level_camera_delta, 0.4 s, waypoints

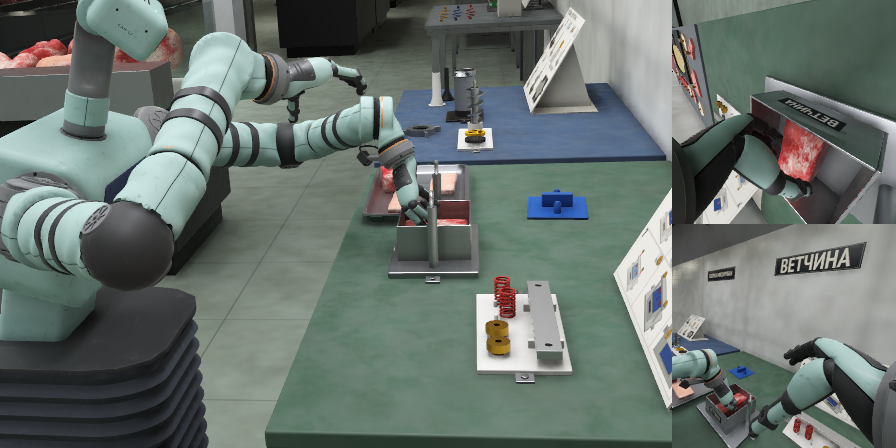R -30 226 1236, 20 67 71, 92 -38 10, 81, tips 13 -10 103, 18 89 104, 3 90 105. L 142 493 1497, 65 72 24, 13 -42 90, 42, tips 13 -3 104, 13 -78 105, 5 -37 62. Base. Camera 558, -2 31 95, 100 6 0

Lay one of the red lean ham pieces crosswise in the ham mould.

R500500501 L503500524500500500499t500500500i500502500m500500499 B500500500
